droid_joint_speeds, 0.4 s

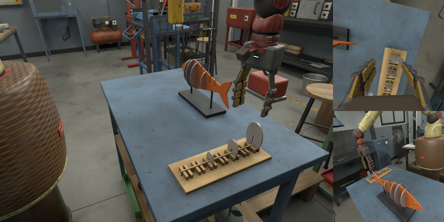R joints 12 50 18 60 1 52 -33, 765 -155 157, -1 1 -100, 36 -93 -1, 74. Torso joints 386. Base. Camera 375 -613 459, 23 84 -50, 96 -29 -3

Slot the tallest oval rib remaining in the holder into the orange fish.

[0.09, 0.10, -0.02, -0.09, 0.01, 0.00, 0.40, 0.44, 0.000, 0.000, 0.000, 0.000]
